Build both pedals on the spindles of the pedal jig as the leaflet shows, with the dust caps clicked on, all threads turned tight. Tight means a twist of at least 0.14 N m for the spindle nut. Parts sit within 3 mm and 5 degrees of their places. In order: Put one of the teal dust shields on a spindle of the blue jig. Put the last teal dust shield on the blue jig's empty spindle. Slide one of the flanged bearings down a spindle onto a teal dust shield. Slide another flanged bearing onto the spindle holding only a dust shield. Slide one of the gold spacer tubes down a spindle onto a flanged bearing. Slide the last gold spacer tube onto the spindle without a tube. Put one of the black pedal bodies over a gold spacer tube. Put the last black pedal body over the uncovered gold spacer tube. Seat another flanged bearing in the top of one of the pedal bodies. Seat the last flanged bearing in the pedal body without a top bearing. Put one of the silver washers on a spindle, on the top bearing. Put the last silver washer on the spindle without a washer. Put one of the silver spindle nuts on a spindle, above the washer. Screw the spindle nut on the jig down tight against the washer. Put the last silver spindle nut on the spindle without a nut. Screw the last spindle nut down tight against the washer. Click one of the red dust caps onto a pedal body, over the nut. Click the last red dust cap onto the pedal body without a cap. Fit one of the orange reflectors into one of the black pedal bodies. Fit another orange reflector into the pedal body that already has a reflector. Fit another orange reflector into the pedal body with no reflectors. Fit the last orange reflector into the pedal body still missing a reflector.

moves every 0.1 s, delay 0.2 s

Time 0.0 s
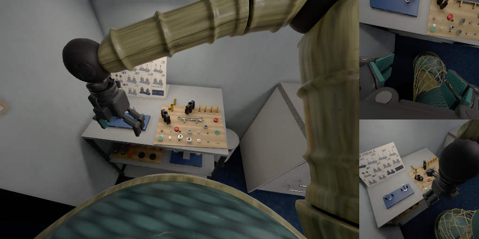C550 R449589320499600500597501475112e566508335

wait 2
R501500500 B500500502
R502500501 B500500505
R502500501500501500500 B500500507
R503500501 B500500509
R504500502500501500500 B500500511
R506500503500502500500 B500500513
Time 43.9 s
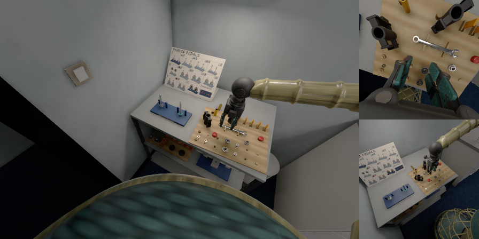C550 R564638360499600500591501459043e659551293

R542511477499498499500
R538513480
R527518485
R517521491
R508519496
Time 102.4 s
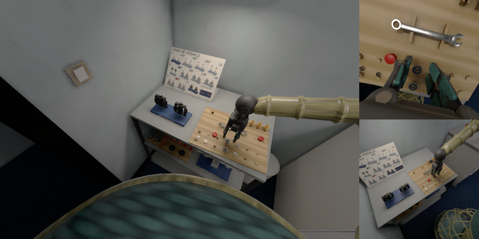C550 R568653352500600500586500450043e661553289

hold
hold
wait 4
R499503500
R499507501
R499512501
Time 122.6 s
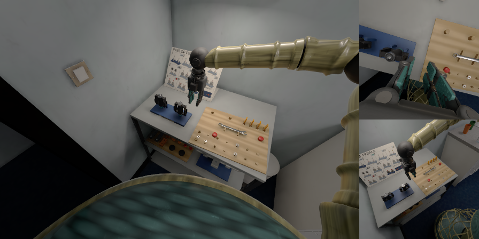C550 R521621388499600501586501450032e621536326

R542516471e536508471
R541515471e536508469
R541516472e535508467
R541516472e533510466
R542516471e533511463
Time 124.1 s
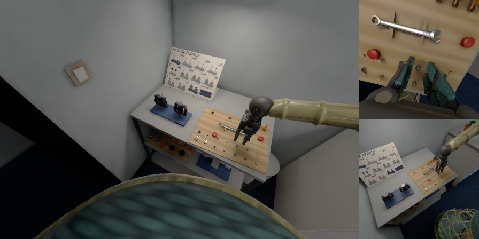C550 R580651347500600500587500450032e668553277

hold
hold
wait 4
R499503500
R499508500
R500512500
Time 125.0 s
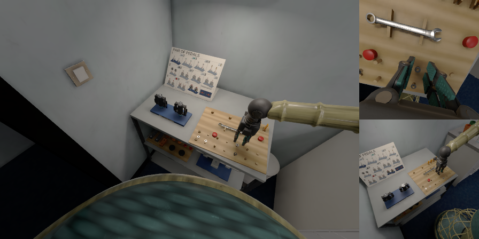C550 R580653347500600500586500450032e668554277

R500514500
R500512499
R500508500e501507500
R499503500
R499501500
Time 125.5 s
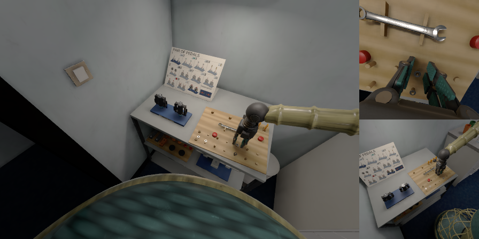C550 R580659346500600500586500450032e668556278

hold
hold
R500499500500500500476
hold
hold
R499500500
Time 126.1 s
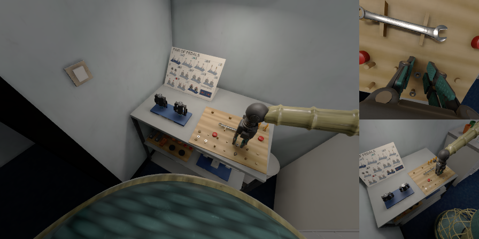C550 R580659347500600500586500450025e668557278

hold
hold
R500495500
R499487500
R498475500
R497466502
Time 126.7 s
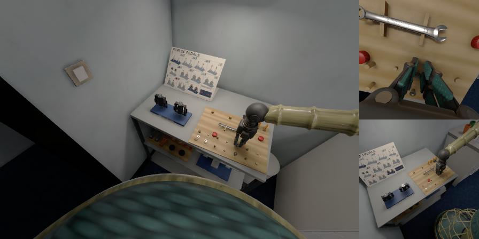C550 R580658346500600500586500450017e668556278

R490463507
R480464513e490484515
R469472520
R461481525
R457487528
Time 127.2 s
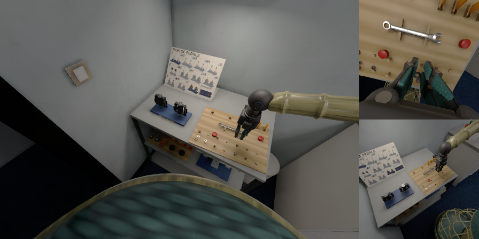C550 R576641350500600500586500450017e666548280

R456489529
R456490529e467495541
R456490529e467496538
R455490528e465495536
R455489529e463495535
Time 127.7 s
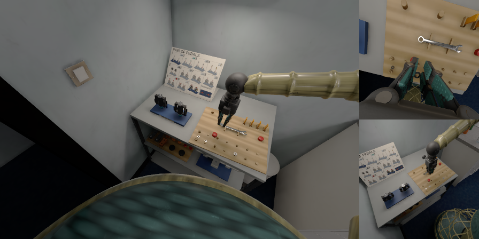C550 R553633365500600499586499450017e649542303

R455490529
R456490529
R456490528
R456489529
R456490529
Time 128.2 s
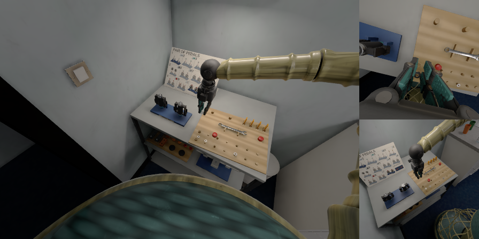C550 R529628381500600499586499450017e627539322

R456490529
R456490528
R456490528
R456490529
R456490529
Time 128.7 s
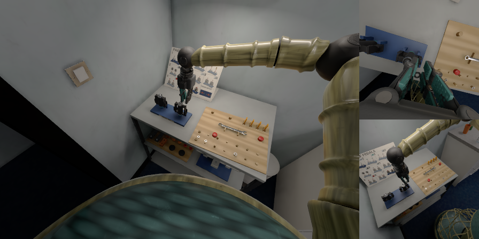C550 R504622397500600499586499450017e603538336

R456490529
R458490528
R462492525
R467496522
R476506516
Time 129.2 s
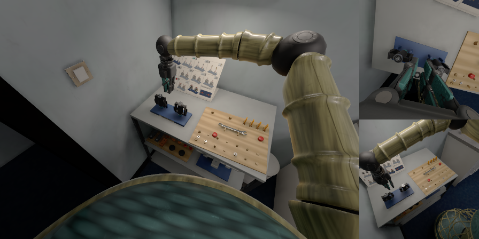C550 R480616413500600499587499450017e576540346

R486515510
R495517505
R499513502
R500507500
R500503499
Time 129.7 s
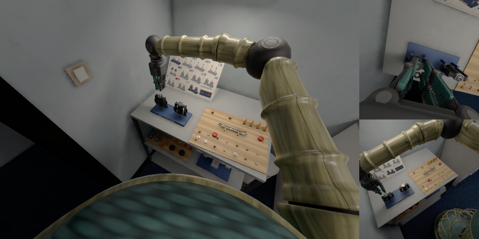C550 R469620421500600499586500450017e562545349

hold
hold
hold
R500499500
hold
R500499500
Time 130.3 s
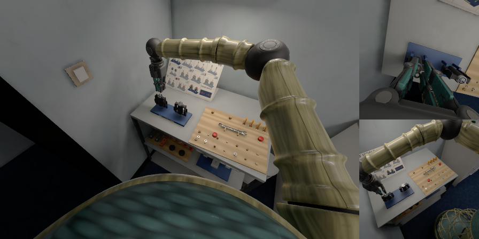C550 R469622421500600500586500450017e562546349

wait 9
R500505499
R500510499
R500512500
R500511500
R499509500
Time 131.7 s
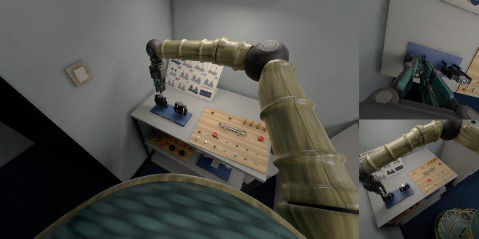C550 R469624421500600500587500450017e562547349

R499506500
hold
R500502499
hold
hold
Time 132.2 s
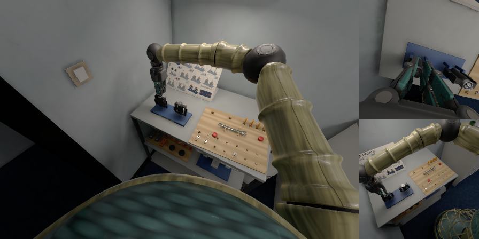C550 R469628421500600500586500450017e562550350

R500502499
R500504499
R500504499
hold
hold
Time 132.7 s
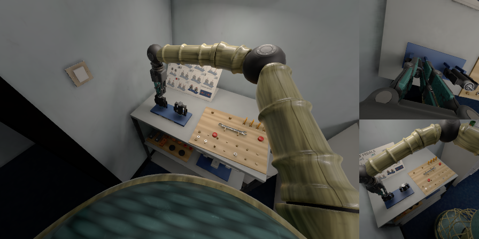C550 R469629421500600500586500450017e562550350

hold
R499500499500500500510
hold
hold
hold
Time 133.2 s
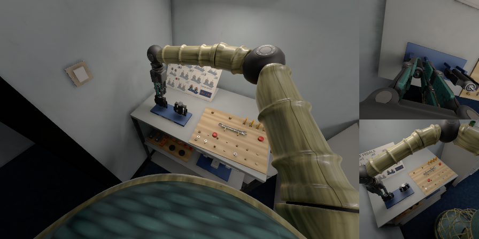C550 R469630421500600500586500450027e562550350

hold
hold
R500494500
R501487500
R502475499
R504468496
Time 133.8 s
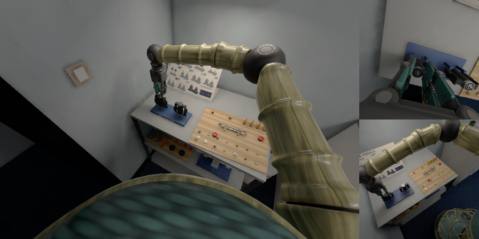C550 R469628421500600500586500450027e562550350

R510469491
R517478485500500500505
R527490479
R535501472
R540508468
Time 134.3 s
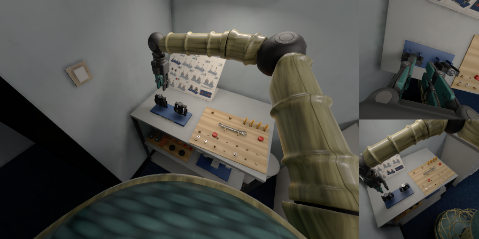C550 R475614416500600501586500450030e569541347

R541511467
R541513466
R541514466
R541513466
R541513466
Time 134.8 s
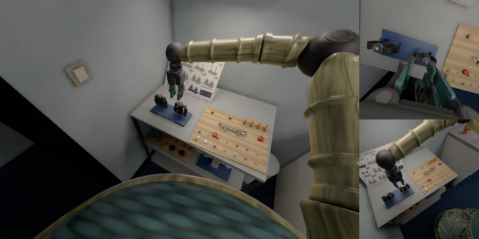C550 R496620398500600501586501450032e595538340

R541514466
R541514466
R541513466
R541513466
R541512466e540507471
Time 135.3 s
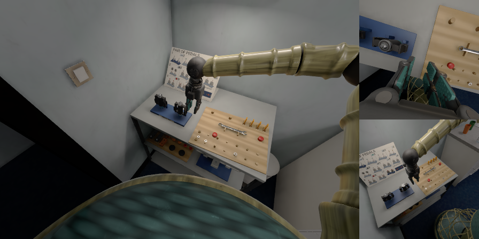C550 R518627379500600501586501450032e619538328

R541513466
R541513466
R541512467
R540513466
R540513467e536510461
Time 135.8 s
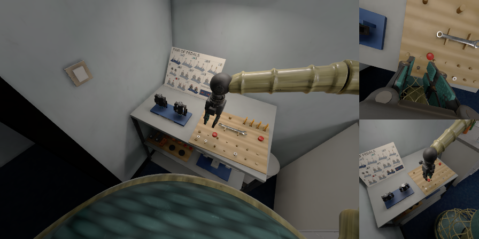C550 R543634359499600501586501450032e645541307

R541513467e534513459
R541513466
R538513467
R534513471
R526517478
